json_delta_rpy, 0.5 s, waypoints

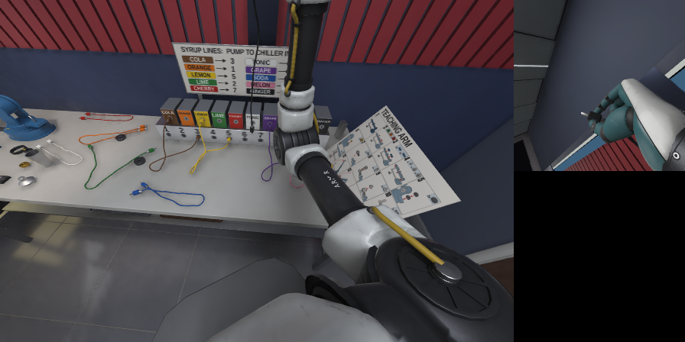R 535 -221 749, 60 76 27, 53 -62 58, 4, tips 16 32 124, 16 57 125, 7 45 63, -10 43 55, -22 42 51. Base. Head -25 48. Camera 79 -37 600, 58 -28 -76, -42 -91 1

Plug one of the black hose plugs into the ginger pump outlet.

{"arm": {"position": {"x": -0.3, "y": 0.1, "z": 0.1}, "grip": 0.00, "thumb": {"thumb_x": 0.7, "thumb_y": 14.8, "thumb_z": -4.6}, "index": {"index_x": 2.0, "index_y": -13.9, "index_z": -5.7}, "middle": {"middle_x": 0.0, "middle_y": 0.0, "middle_z": 0.1}, "ring": {"ring_x": 0.2, "ring_y": -0.1, "ring_z": 0.0}, "little": {"little_x": 0.6, "little_y": -0.3, "little_z": 0.3}}, "base": {"forward": -0.4, "left": -0.3, "turn_left": 0.0}}
